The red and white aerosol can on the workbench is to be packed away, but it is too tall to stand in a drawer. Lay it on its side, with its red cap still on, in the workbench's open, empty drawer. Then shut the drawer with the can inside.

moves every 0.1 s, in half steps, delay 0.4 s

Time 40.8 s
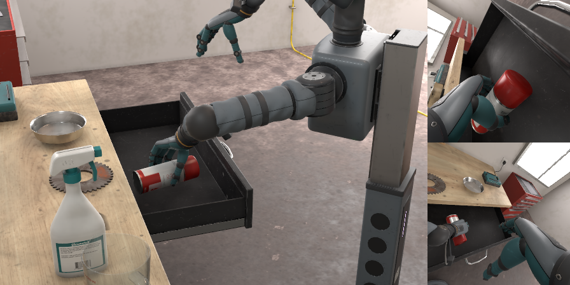C528 R502670692500600500411500545096t515488623i521606624m504606625r487607622l472604602e557627740 L467752674472594481547496412056t515490624i521420625m504417625r487417622l473420609e495675601

hold
hold
L502504498t500480498i500511499m501507499r501503499
L502502498t501500500i500500501m500500501r500500501
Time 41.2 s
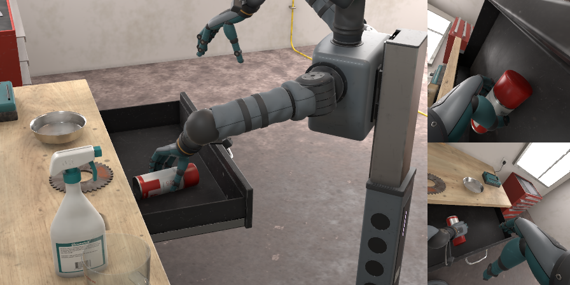C528 R503670692500600500411500545096t515488623i521606624m504606625r487607622l472604602e557627740 L467757674469593480546496411056t514490624i521420625m504418625r487417622l473420609e495678603

L502500498t500501500i500499500m500499500r500499500l500499500
L504498498t500501500i500498500m500498500r500498500l500498500
L504496498t500501500i500498500m500498500r500498500l500497500
L504494498t500501500i500497500m500497500r500497500l500496500
L502492500t500507500i500492500m500492500r500492500l500493500
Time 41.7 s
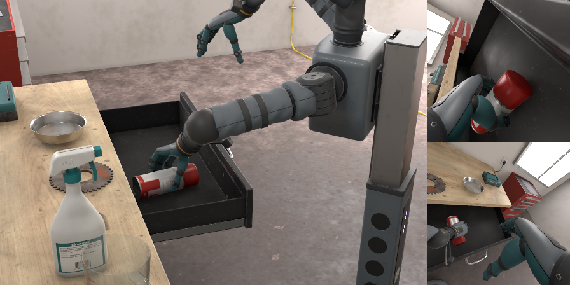C528 R502670692500600500411500545096t515488623i521606624m504606625r487607622l472604602e557627740 L467757674469593480546496411059t514492624i521419626m504417626r487416622l473420609e495679603

L502488500t500510500i500488500m500487500r500487500l500490498
L502474500t501511500i500487500m500487500r500488499l500490497
L504458500t501506500m500494500l500490496
L504434500r500499500l500494498e499458494
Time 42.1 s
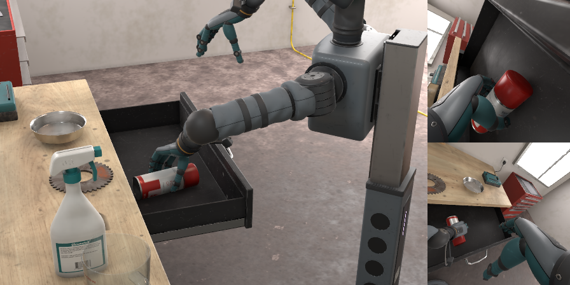C528 R502670692500600500411500545096t515488623i521606624m504606625r487607622l472604602e557627740 L467756674470593480546496411064t514494624i521416626m504414625r487413622l472416610e495678602

L510416501500498500500r500501500l500497499
L537418508502488496500
L569432514505476491500
L589456517506470487500
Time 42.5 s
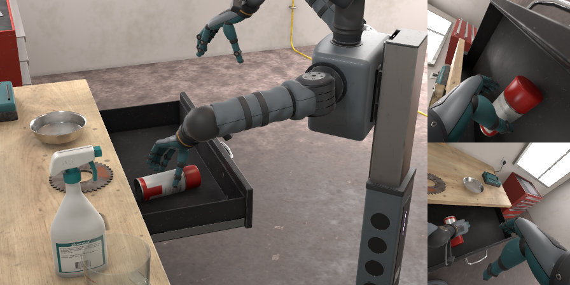C528 R502670692500600500411500545096t515488623i521606624m504606625r487607622l472604602e557627740 L467749673470593480546496411089t515505624i521402626m504401626r487400621l472403606e495675601

L598478520508466485500
L600490520508466485500e483502558
L602492520508466487500e482504570
L602492520508466487500e483510578
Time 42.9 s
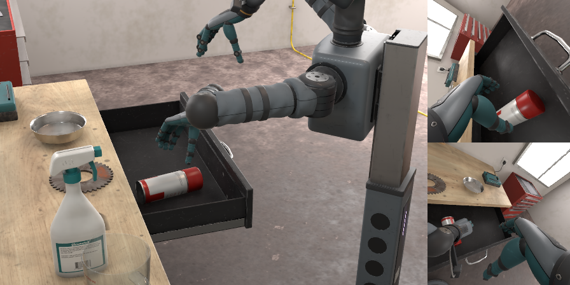C528 R502670692500600500411500545096t515488623i521606624m504606625r487607622l472604602e557627740 L480732676478595479559496419089t515505624i521401626m504401626r487401621l472401605e494667601

L603494518508466485500e490520585
L603494518508466485500e495522592
L603496518508466485500e504512603
L601500518508464485500e515492613
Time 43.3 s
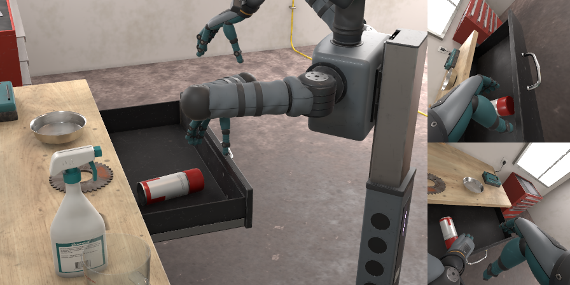C528 R502670692500600500411500545096t515488623i521606624m504606625r487607622l472604602e557627740 L500730679491598482575494434089t515505624i521401626m504401626r487401621l472401605e491668611

L597510518508466485500e523478612
L581540514505472489500e529500594
L557568509505476491500e525538561
L514568498
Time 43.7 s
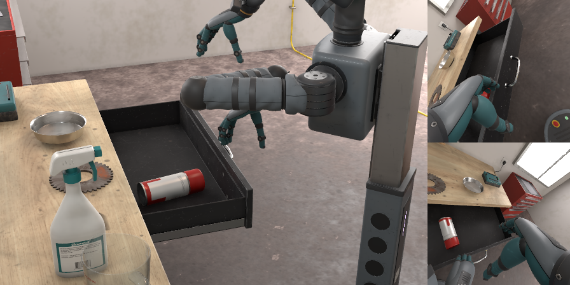C528 R502670692500600500411500545096t515488623i521606624m504606625r487607622l472604602e557627740 L522729683507599488589489455089t515505624i521401626m504401626r487401621l472401605e491671632

L475554487502496498500
L454532482500496500500
L450512484500494502500
L447504488499490508500
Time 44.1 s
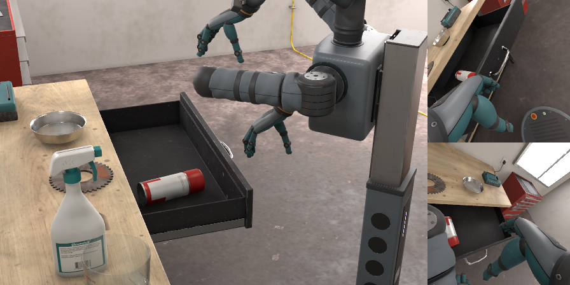C528 R503670692500600500411500545096t515488623i521606624m504606625r487607622l472604602e557627740 L538740686516599494595483473089t515505624i521401626m504401626r487401621l472401605e497673653

L443506487497486512500
L427510485496478518500
L410512481495470522500r498496499l499498499e495492477
L404512478495468522500e496494479
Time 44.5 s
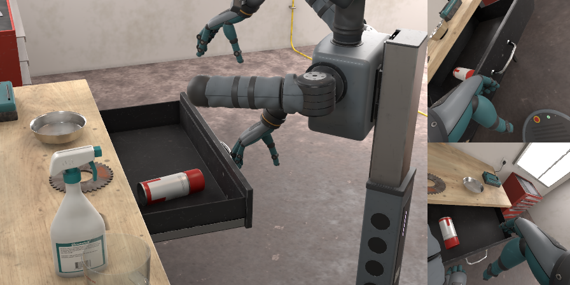C528 R502670692500600500411500545096t515488623i521606624m504606625r487607622l472604602e557627740 L527746683515599495596484477089t515505624i521401626m504401626r487401621l472401605e493675644

L404512476495468522500r498496499e496498479
L408512475495468522500l499500500e499502488
L408512477495466524500m499499499l499500500e499514488
L408512479495466524500l500500501
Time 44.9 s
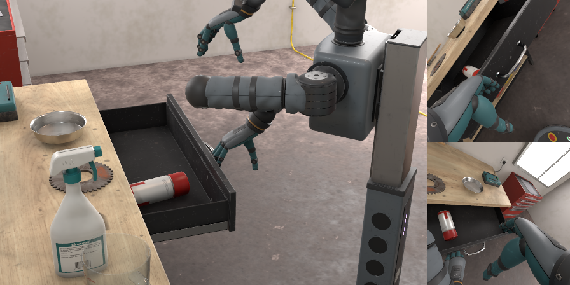C528 R503670692500600500411500545096t515488623i521606624m504606625r487607622l472604602e557627740 L511748680503600493600497494089t515505624i521401626m504402626r488403622l473402606e492674639

L406514477495468524500r499496499
L406514477495468524500m499495499
L406514477495466524500m499493499r499498500
L402514478495468524500m498492499r500501501
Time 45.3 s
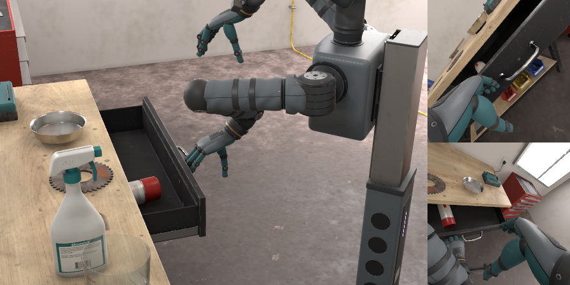C528 R503670692500600500411500545096t515488623i521606624m504606625r487607622l472604602e557627740 L491751676489599488598513517087t515505624i521401626m505405626r488402622l472401605e491675636

L398514478495468522500m498491499r501502501e508518521
L396514475497468522500m499491499r501502500e511522527
L398514478497472522500i500497499m499492500
L410510479498480516500
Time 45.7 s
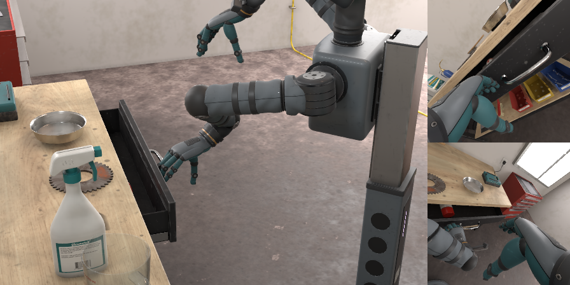C528 R503670692500600500411500545096t515488623i521606624m504606625r487607622l472604602e557627740 L470754672476595480587530539086t515505624i521402626m505406625r487398621l472402606e492679637

L426506479499486510500i501494498m500496500e516536516
L444502481m501500500
R502500498 L456500483500498502500i501493498m501501500
L463498486i501493499m501504500
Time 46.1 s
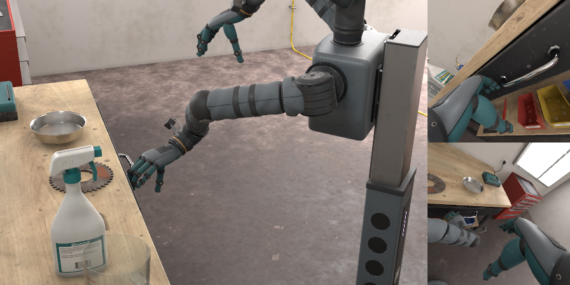C528 R502670692500600500411500545096t515488623i521606624m504606625r487607622l472604602e557627740 L448757668467590471571544555089t515505624i520405626m503398625r487401621l472402606e495685643

L469500486i501492499
L483498492i501493499m500503500
Li502494499
L512498503
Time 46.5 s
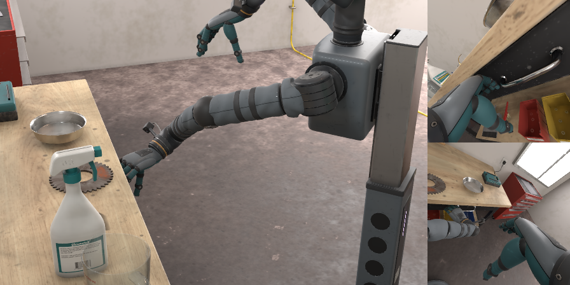C528 R502670692500600500411500545096t515488623i521606624m504606625r487607622l472604602e557627740 L435758664466588469567547558089t515505624i521405625m504398625r487401621l472402606e497690645

L529496510i503491498e497504494
L554494517
L576494523i500502500
L583490528i499505501
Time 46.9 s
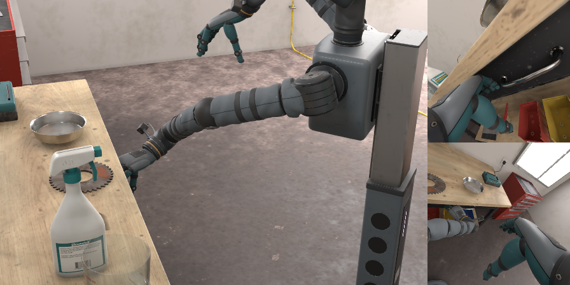C528 R503670692500600500411500545096t515488623i521606624m504606625r487607622l472604602e557627740 L433758663465588469567547558088t515505624i520404626m504401625r487401621l472402606e497691646

L581492528
L564494522500500500500
L543496513
L523498507
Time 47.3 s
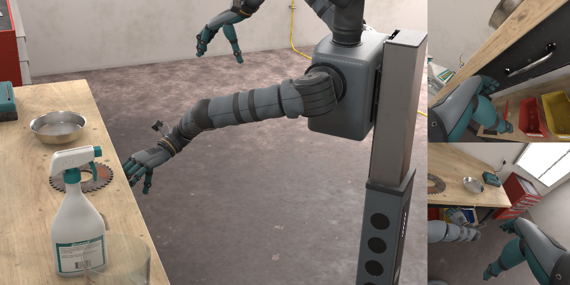C528 R502670692500600500411500545096t515488623i521606624m504606625r487607622l472604602e557627740 L447757668465588469567547558090t515505624i522399625m504401625r487401621l472402606e496690643

hold
hold
hold
hold
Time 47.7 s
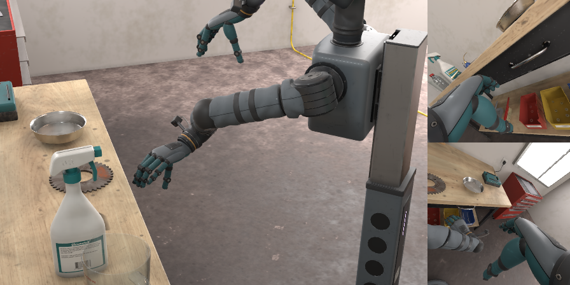C528 R502670692500600500411500545096t515488623i521606624m504606625r487607622l472604602e557627740 L456756671465588469567547558089t515505624i522401625m504401625r487401621l472402606e497690644

hold
hold
hold
hold
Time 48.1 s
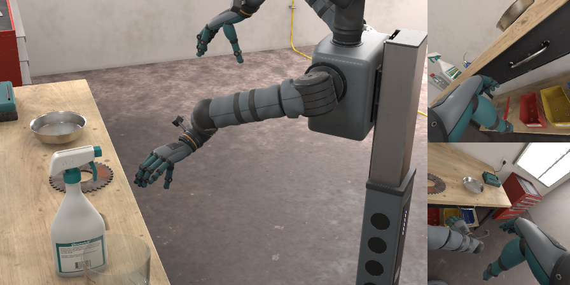C528 R502670692500600500411500545096t515488623i521606624m504606625r487607622l472604602e557627740 L457756671465588469567547558089t515505624i522401625m504401625r487401621l472402606e497691644

hold
hold
hold
hold
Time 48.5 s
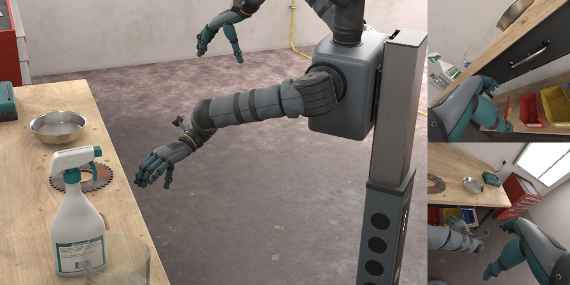C528 R502670692500600500411500545096t515488623i521606624m504606625r487607622l472604602e557627740 L457756671465588469567547558089t515505624i522401625m504401625r487401621l472402606e497691644

done
